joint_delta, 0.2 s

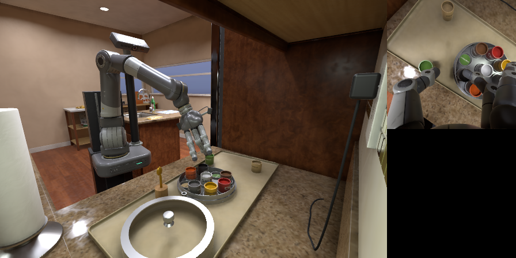R joints 20 0 47 116 -4 43 56, 525 266 110, 37 28 -89, 70 -71 7, 53, tips 0 -39 176, 30 122 159, 0 37 178, -30 123 159. Torso joints 634. Camera 1065 -210 371, -77 59 -24, 61 79 -1

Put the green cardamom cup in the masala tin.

R460502536498385509727501t500500500i500504496m500500500r500503498
